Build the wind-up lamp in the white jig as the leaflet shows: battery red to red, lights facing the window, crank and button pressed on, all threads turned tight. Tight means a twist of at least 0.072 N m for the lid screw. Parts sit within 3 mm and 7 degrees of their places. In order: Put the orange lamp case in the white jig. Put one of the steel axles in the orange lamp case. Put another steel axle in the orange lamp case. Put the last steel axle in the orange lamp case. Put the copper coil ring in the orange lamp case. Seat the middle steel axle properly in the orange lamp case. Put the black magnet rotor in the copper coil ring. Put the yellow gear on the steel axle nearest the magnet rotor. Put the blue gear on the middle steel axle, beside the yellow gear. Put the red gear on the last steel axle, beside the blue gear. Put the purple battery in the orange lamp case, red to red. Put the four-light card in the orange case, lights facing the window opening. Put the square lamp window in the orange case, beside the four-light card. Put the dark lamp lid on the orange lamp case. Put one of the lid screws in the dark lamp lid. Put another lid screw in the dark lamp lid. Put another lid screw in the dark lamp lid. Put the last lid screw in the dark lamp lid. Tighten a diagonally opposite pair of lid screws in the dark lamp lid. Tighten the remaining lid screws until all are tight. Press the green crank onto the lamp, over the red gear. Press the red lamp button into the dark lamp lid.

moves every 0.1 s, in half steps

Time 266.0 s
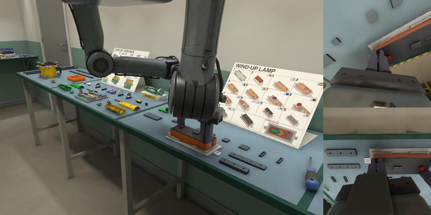C520 R539599438500600500419500559008e513533364 L520599476500600500507500400008e442532467

R500500500501500502510 L502500499500498500510
R500500500501500502508 L500500500500498500508
R500500500500500500500
hold
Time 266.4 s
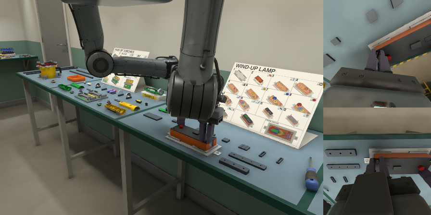C520 R539599439500600500419500559018e512533364 L520599476500600500508500400018e442532467

hold
hold
hold
hold
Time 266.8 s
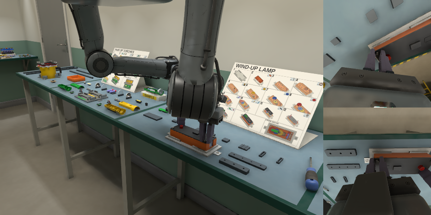C520 R539599438500600500419500559016e512533364 L520599476500600500508500400016e442532467

hold
hold
hold
hold
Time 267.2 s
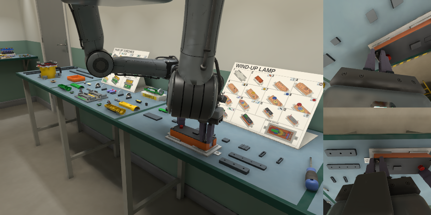C520 R539599438500600500419500559016e512533364 L520599476500600500508500400016e442532467

hold
R500490500 L502486499e498504476
R503482496500498500540 L501474502502498499520e498504454
R512480484500484500540 L495476516500482500500
